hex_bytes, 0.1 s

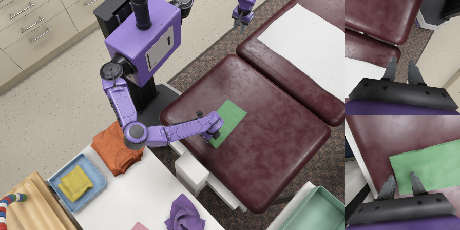R 140 1236 414, 2 100 2, 69 -3 72, 42. L 312 1082 958, 0 100 0, -80 0 60, 32. Base. Camera 2024, -3 92 40, 100 4 0

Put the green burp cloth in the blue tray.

7FC80B8058008008008C5800800800800800800A97800800800
